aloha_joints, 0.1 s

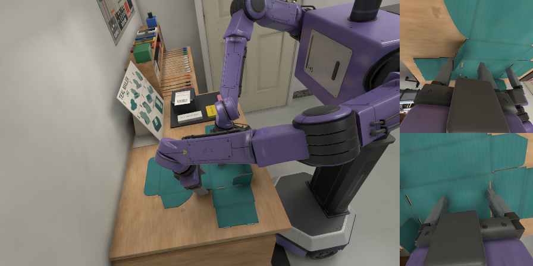R joints 120 -13 36 89 -47 -43 89, 495 29 17, 22 -1 -98, -4 -100 0, 94. L joints 98 24 58 59 -23 -94 48, 580 174 61, -25 -17 -95, -6 -98 20, 60. Torso joints 773. Base. Camera 551 579 642, 0 -74 -67, -98 13 -15
[1.717, 0.419, 1.004, 1.037, -0.402, -1.636, 0.829, 0.63, 2.100, -0.221, 0.621, 1.554, -0.818, -0.745, 1.560, 1.00, 0.773, 0.000, 0.000, 0.000]

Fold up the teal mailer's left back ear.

[1.716, 0.356, 1.001, 1.009, -0.395, -1.643, 0.873, 0.53, 2.069, -0.238, 0.609, 1.531, -0.819, -0.750, 1.556, 1.00, 0.770, 0.000, 0.000, 0.001]
